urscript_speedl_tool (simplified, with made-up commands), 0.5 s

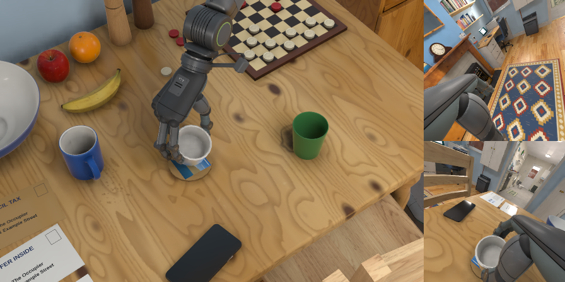R -72 1003 749, 11 98 -17, -71 -4 -71, 67, tips 18 12 148, 29 96 149, 8 98 149, -12 51 67, -26 49 61. L 924 788 284, 0 100 0, 20 0 98, 114, tips 18 13 147, 25 -124 148, 5 -124 149, -15 -125 145, -33 -123 122. Camera 1816, -2 80 60, 100 3 0

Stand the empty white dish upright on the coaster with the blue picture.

right: speedl(in_tool([-0.013, 0.014, 0.015, 0.02, 0.54, 0.09]), a=5)
right: rq_move(138)
right: set_thumb([0.000, 0.000, 0.000])
right: set_index([0.000, 0.000, 0.000])
right: set_middle([0.000, 0.000, 0.000])
right: set_ring([0.000, 0.000, 0.000])
right: set_little([0.000, 0.000, 0.000])
left: speedl(in_tool([0.000, 0.000, 0.000, 0.00, 0.00, 0.00]), a=5)
left: rq_move(0)
left: set_thumb([0.000, 0.000, 0.000])
left: set_index([0.000, 0.000, 0.000])
left: set_middle([0.000, 0.000, 0.000])
left: set_ring([0.000, 0.000, 0.000])
left: set_little([0.000, 0.000, 0.000])
